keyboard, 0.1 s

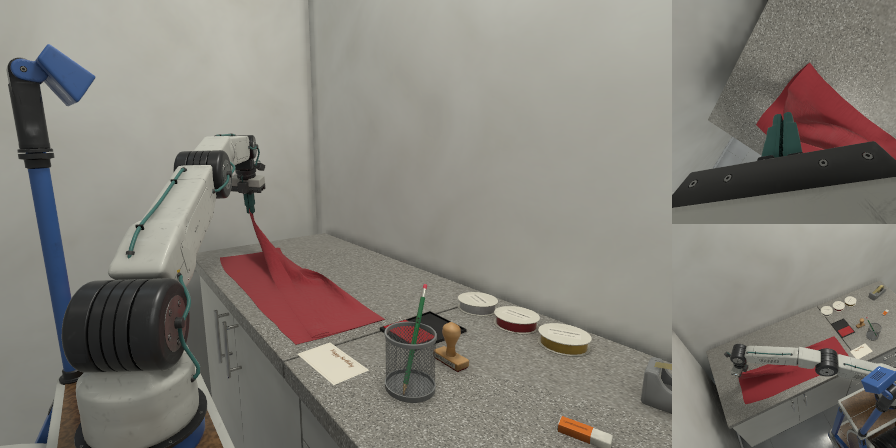R -307 231 1418, 0 97 23, 97 5 -22, 2. Camera 402, -1 20 98, 100 3 0

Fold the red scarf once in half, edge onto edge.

> a16 f15 s2 k2 e1 x2
